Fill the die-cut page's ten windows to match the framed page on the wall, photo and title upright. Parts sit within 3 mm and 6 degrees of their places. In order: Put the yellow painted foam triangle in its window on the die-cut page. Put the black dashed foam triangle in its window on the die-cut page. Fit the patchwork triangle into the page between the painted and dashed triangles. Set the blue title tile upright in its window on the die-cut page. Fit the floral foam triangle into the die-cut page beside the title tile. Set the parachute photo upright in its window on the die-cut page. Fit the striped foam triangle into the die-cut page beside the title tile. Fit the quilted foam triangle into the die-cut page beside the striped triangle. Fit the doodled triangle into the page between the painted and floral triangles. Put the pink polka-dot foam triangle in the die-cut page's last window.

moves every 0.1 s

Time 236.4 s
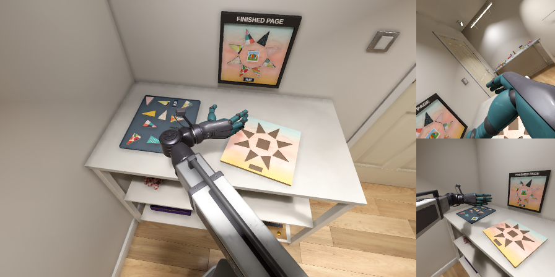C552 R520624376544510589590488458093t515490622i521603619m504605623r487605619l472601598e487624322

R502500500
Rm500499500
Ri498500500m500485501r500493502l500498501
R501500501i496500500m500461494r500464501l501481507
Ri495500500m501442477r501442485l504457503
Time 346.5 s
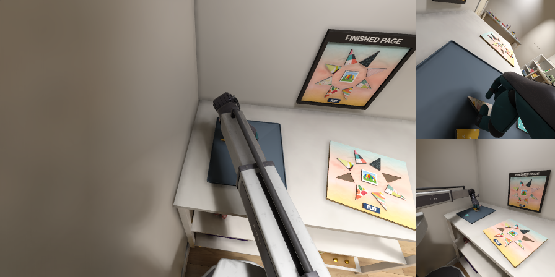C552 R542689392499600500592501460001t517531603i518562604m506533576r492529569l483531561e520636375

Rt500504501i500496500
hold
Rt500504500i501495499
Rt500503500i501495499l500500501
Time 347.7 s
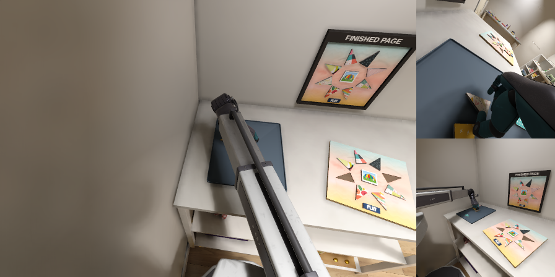C552 R541689390499600500592501460021t516520606i517576605m506536587r491531578l482532570e519637374

R499500498
R499500499
R499500499
hold
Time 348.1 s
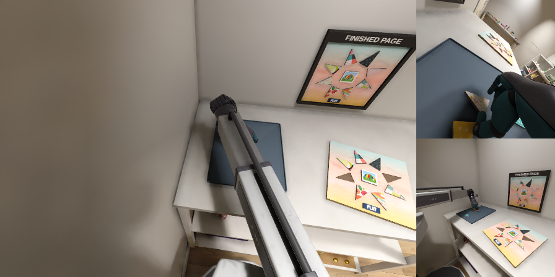C552 R540689390500600500592500460022t516520606i517576605m506536587r491531578l482532570e518637373

hold
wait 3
R502500500
hold
hold
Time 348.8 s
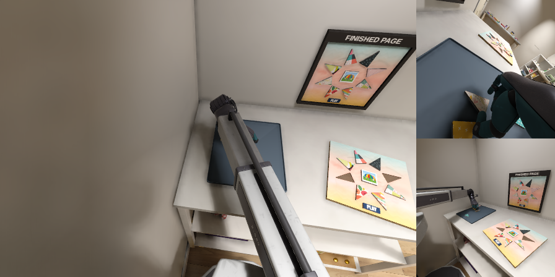C552 R540689390500600500592500460022t516520606i517576605m506536587r491531578l482532570e518637373

R497501503502504504500
R493502507504508507500
R492503509504509508500
R492504508504508508500
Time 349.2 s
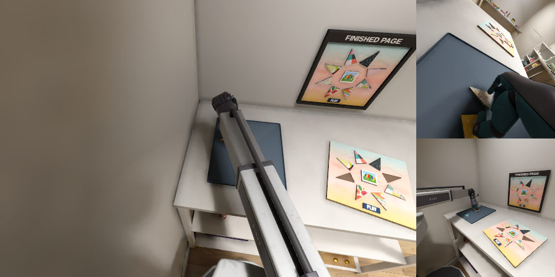C552 R536690393491599505586511450022t516520606i517576605m506536587r491531578l482532570e519636376

R496505504503505506500
R499506501
R501505500
R502503500
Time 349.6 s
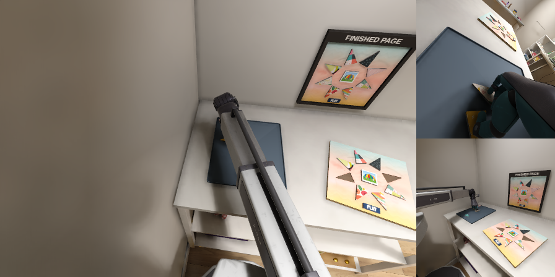C552 R535693393487599508584515448022t516520606i517576605m506536587r491531578l482532570e520637376

R505501500
R508501500
R509501501i499501500
R509500501
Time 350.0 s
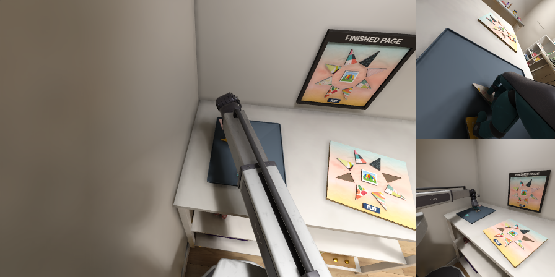C552 R538693394488599508584515448021t516520606i517575605m506536587r491531578l482532570e522637376

R506495500
R504491498499500499500i499502501
R506491489496500493500
R508493481493500488500i500499500
